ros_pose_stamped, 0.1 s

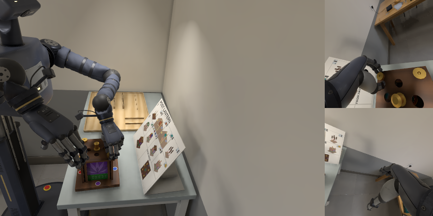R 400 -420 418, 0 0 -100, 97 -26 0, 96, tips 15 -12 123, 21 106 124, 4 106 125, -13 107 122, -28 104 102. L 453 -149 170, -1 0 -100, -63 77 0, 30, tips 15 -24 124, 24 -69 125, 6 -69 125, -10 -40 64, -21 -39 58. Base. Camera 615 -836 817, 5 87 -50, 99 1 11
right_pose: {position: {x: 0.3998, y: -0.4197, z: 0.4178}, orientation: {x: -0.793, y: -0.609, z: -0.001, w: 0.000}}
right_gripper: {position: 0.0960}
right_thumb: {thumb_x: 0.0150, thumb_y: -0.0121, thumb_z: 0.1231}
right_index: {index_x: 0.0211, index_y: 0.1057, index_z: 0.1242}
right_middle: {middle_x: 0.0040, middle_y: 0.1063, middle_z: 0.1253}
right_ring: {ring_x: -0.0125, ring_y: 0.1067, ring_z: 0.1216}
right_little: {little_x: -0.0281, little_y: 0.1044, little_z: 0.1022}
left_pose: {position: {x: 0.4535, y: -0.1489, z: 0.1695}, orientation: {x: 0.336, y: -0.942, z: 0.000, w: 0.006}}
left_gripper: {position: 0.0298}
left_thumb: {thumb_x: 0.0150, thumb_y: -0.0244, thumb_z: 0.1240}
left_index: {index_x: 0.0237, index_y: -0.0688, index_z: 0.1250}
left_middle: {middle_x: 0.0064, middle_y: -0.0695, middle_z: 0.1250}
left_ring: {ring_x: -0.0100, ring_y: -0.0402, ring_z: 0.0641}
left_little: {little_x: -0.0214, little_y: -0.0391, little_z: 0.0583}
base: {forward: 0.0000, left: 0.0000, turn_left: 0.000}

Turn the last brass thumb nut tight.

right_pose: {position: {x: 0.3997, y: -0.4205, z: 0.4172}, orientation: {x: -0.793, y: -0.609, z: -0.001, w: 0.000}}
right_thumb: {thumb_x: 0.0149, thumb_y: -0.0120, thumb_z: 0.1231}
left_pose: {position: {x: 0.4542, y: -0.1505, z: 0.1692}, orientation: {x: 0.543, y: -0.840, z: -0.002, w: 0.003}}
left_gripper: {position: 0.0261}
left_thumb: {thumb_x: 0.0150, thumb_y: -0.0274, thumb_z: 0.1240}
left_index: {index_x: 0.0236, index_y: -0.0658, index_z: 0.1250}
left_middle: {middle_x: 0.0064, middle_y: -0.0655, middle_z: 0.1250}
left_ring: {ring_x: -0.0099, ring_y: -0.0402, ring_z: 0.0654}
left_little: {little_x: -0.0212, little_y: -0.0393, little_z: 0.0592}
base: {forward: 0.0002, left: 0.0000, turn_left: 0.000}
